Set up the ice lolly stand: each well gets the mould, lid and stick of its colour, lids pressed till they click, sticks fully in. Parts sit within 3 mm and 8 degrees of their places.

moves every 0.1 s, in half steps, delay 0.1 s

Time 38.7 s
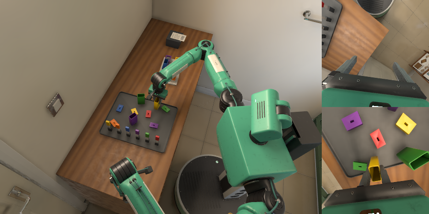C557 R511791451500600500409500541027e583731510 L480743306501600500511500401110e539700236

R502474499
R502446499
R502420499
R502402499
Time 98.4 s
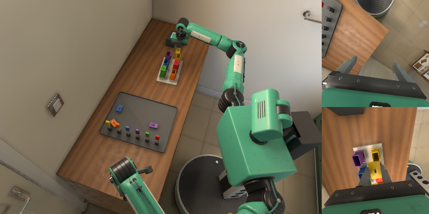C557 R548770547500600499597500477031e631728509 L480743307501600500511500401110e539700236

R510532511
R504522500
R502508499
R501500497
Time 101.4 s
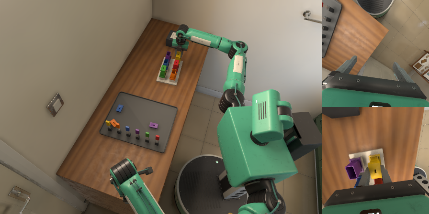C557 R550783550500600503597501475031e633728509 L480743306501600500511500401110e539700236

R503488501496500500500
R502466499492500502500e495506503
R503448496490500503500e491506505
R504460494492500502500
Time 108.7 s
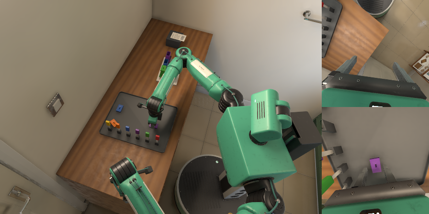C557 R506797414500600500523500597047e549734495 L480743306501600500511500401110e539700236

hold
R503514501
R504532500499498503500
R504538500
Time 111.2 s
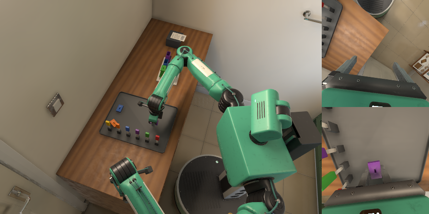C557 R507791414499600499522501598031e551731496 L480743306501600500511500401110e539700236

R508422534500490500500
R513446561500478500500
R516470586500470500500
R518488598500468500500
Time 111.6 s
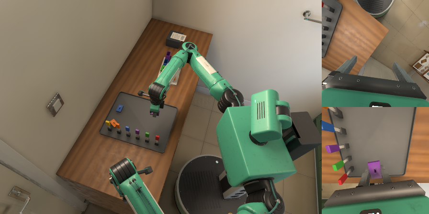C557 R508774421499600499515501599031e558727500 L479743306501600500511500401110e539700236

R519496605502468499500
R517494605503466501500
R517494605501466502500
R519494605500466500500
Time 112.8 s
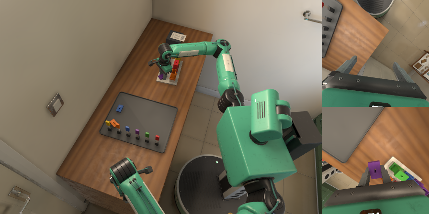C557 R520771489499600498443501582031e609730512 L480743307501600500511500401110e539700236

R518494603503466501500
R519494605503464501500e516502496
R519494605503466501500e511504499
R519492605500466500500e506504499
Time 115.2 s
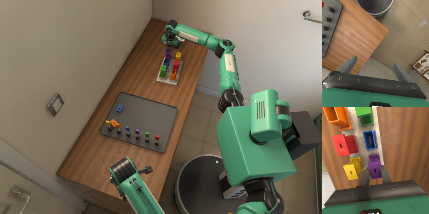C557 R531780555500600498403500524031e614730512 L480743307501600500511500401110e539700236

hold
R504498498
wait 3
R501500497
R503502496503502501500
R503506496
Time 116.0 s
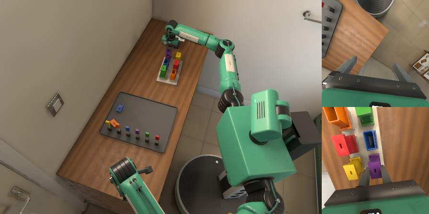C557 R531781555500600498403500524031e614730512 L480743306501600500511500401110e539700236

R503508496
R501510497
R501514497
R502520499
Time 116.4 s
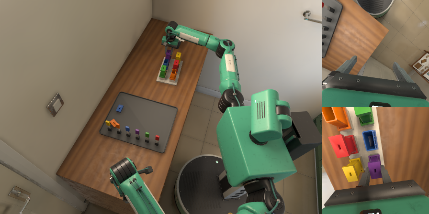C557 R532782554499600499403499525031e615729512 L480743306501600500511500401110e539700236

R502524499
R502524499
hold
hold
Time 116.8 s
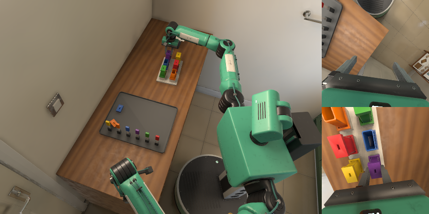C557 R532783554498600499403499525031e614729512 L480743306501600500511500401110e539700236

R501510497
R501500497499498498513
R501498497
hold
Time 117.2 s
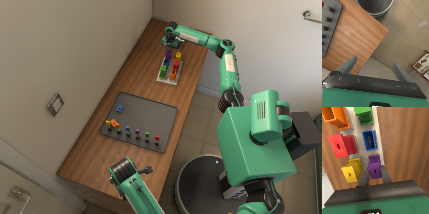C557 R531783554499600498403500525043e614729512 L479743307501600500511500401110e539700236

hold
R505490497
R501474497
R496456493e491506500 Le496500502
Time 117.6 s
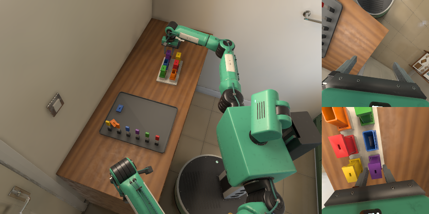C557 R532782554499600498403500525044e614729512 L480743306501600500511500401110e539700236

R486448476
R471452456
R458474434502502499500
R446496420
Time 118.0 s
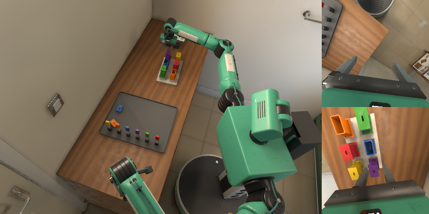C557 R527773548499600499403499525044e613730512 L480743306501600500511500401110e539700235

R440508412
R440512412
R442512411
R442510411500502500500
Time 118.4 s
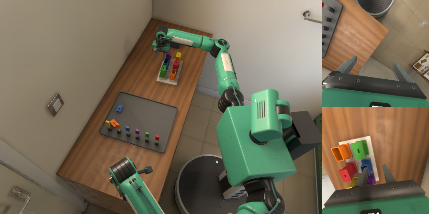C557 R514775530500600499403500526044e606729512 L479743307501600500511500401110e539700236

R440510412
R440510412
R440510412
R442510411
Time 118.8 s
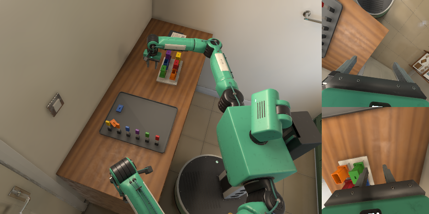C557 R500778512500600500404500526044e594729512 L479743306501600500511500401110e539700236

R442510413500502500500
R440510412
R441510413e425498480 Le497502504
R440512412e422496474
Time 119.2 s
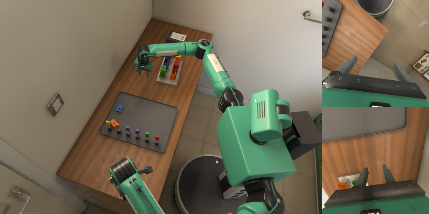C557 R486780493500600500404500527044e580729509 L480743307501600500511500401110e539700236

R441510413501502502500
R442510411
R441510413
R440510412
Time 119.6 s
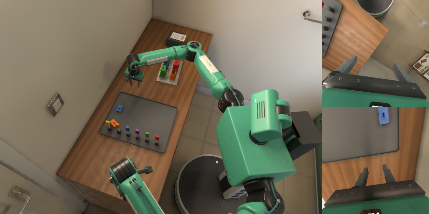C557 R473783475500600500404500528044e564729503 L480743306501600500511500401110e539700236

R440510412500502500500
R442510411500502500503
R443512414e425502444
R448514423e434498446
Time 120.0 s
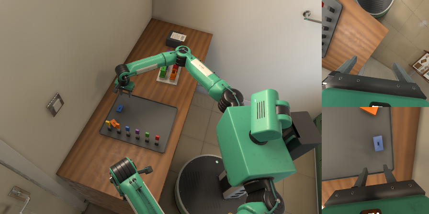C557 R459786456501600500404501529047e547730493 L479743306501600500511500401110e539700236

R460526438e443508450
R473540455501502502500
R486544476
R495538491
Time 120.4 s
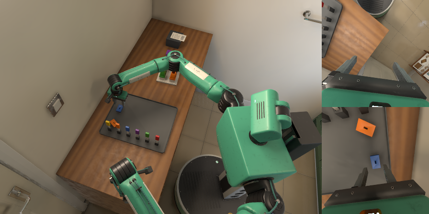C557 R451793445501600500405501530047e536731484 L479743306501600500511500401110e539700236

R502522499
R504510498
hold
hold
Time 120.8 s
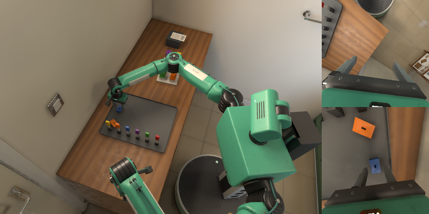C557 R451798444500600500405500530047e535734483 L480743307501600500511500401110e539700236

hold
R502512499
R504528498498500501500
R504534498
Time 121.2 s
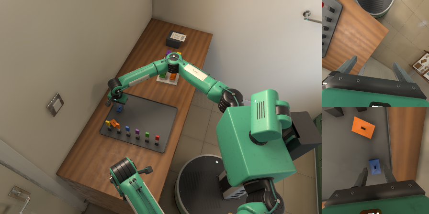C557 R451800444500600500405500530047e535734483 L480743306501600500511500401110e539700236

R504528500
R504514498
hold
hold
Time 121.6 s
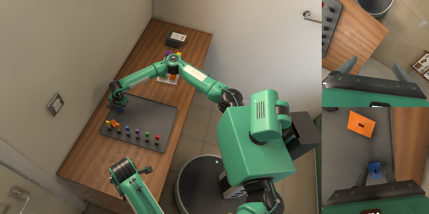C557 R451805444500600499405500530047e535737483 L480743307501600500511500401110e539700236

R502498499501500502460
R502498499501500502460
R502498499500500500461
hold
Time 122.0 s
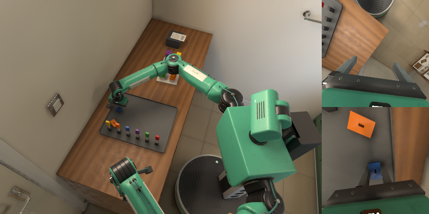C557 R451805444499600500405499530031e535737483 L480743306501600500511500401110e539700236

hold
hold
R504474498
R504448498
R502420499
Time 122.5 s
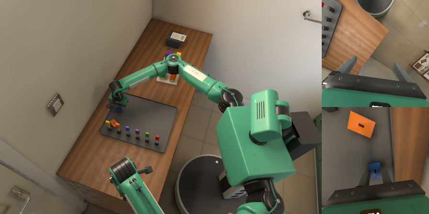C557 R451804444500600500405500530031e535736483 L479743307501600500511500401110e539700236

R502404499
R504396503
R512400510
R528422529
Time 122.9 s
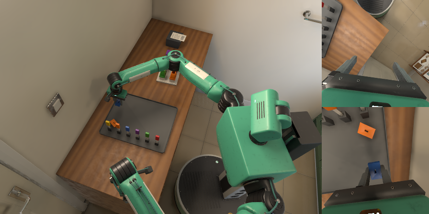C557 R451785445499600499405500530031e536730484 L480743306501600500511500401110e539700236

R543446550500498500500e537476533
R557470568
R566486577
R570494581
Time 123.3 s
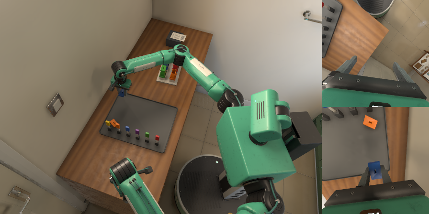C557 R459773454499600499404499529031e545725492 L480743306501600500511500401110e539700236

R570492581499498498500
R569492579
R570492581
R570494581502498499500
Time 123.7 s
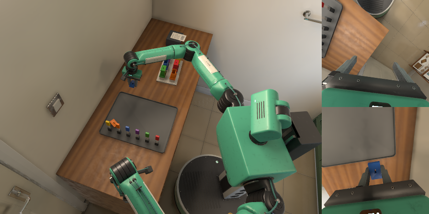C557 R474772472499600499404500528031e562727502 L480743307501600500511500401110e539700236

R570494581
R569492579
R570492581500500500500
R570492581500498500500
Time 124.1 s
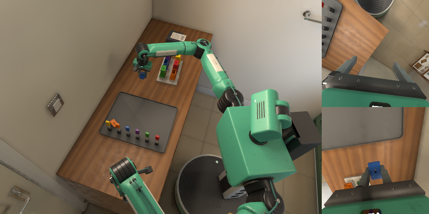C557 R489771489499600499404500527031e579728509 L480743307501600500511500401110e539700236

R570492581
R568492582
R568494582
R570494581500498500500
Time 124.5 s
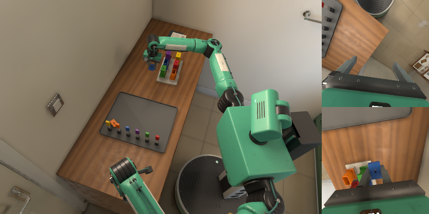C557 R504770507499600499404499526031e596729512 L480743307501600500511500401110e539700236

R569492579
R568492578
R564494573e542510499 Le496502502
R553504561
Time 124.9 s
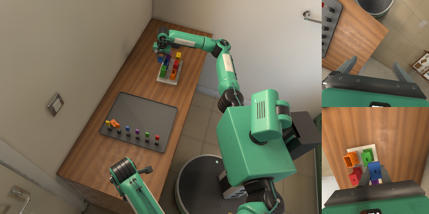C557 R518769524499600499403499525031e609730512 L480743307501600500511500401110e539700236

R538516544500498500500
R523528524
R509532509
R504522500
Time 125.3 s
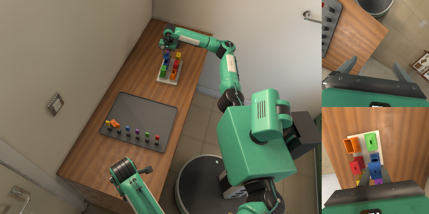C557 R527773534499600498403500524031e616731512 L480743307501600500511500401110e539701235

R504510498
hold
hold
hold
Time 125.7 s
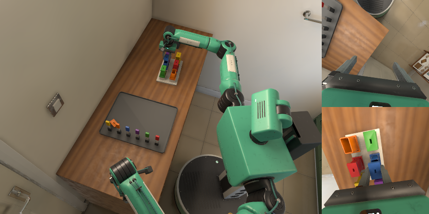C557 R527777535499600499403500525031e617731512 L480743307501600500511500401110e539701235

R501510497
R501522497
R501520497
R502508499500500500500
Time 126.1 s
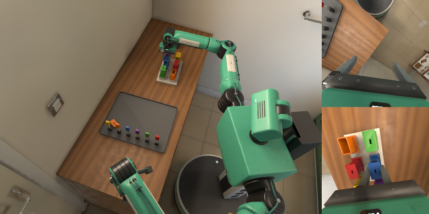C557 R527780535500600499403500525031e617731512 L480743307501600500511500401110e539701235

R504500498
R503498496
hold
hold
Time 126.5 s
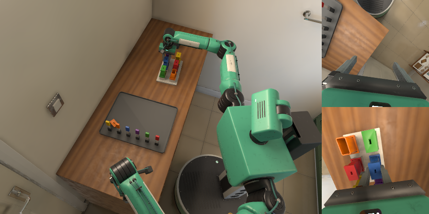C557 R527781534500600499403500525031e617731512 L480743307501600500511500401110e539701235

hold
R502500499
R501502497
R501506497
R501508497
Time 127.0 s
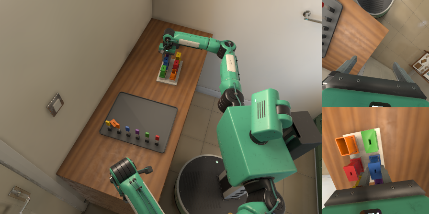C557 R527781534500600499403500525031e617731512 L480743307501600500511500401110e539701235

R502512499
R504516498
R504522498
R502526499
